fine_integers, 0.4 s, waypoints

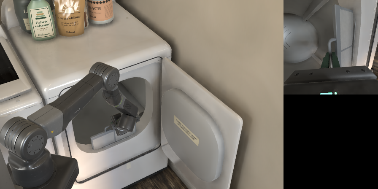R 700 -78 532, 54 54 -64, -46 -45 -77, 9. Camera -696 -630 1933, 75 21 -63, 25 -97 -2
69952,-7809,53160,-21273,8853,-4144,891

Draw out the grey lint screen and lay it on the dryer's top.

70015,-7733,60546,-21257,8807,-4147,0
